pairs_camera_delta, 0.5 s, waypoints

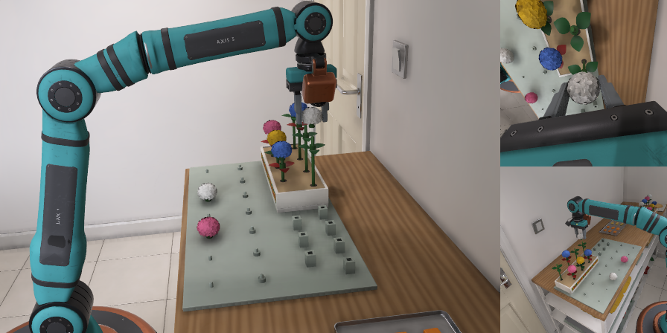R 148 -118 1176, 6 92 39, 99 -10 7, 50. Camera 595, -7 -92 -39

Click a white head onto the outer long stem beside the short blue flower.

position x=+2 y=+20 z=+2 rotation rx=+0.0 ry=+0.1 rz=-0.1 grip=-5
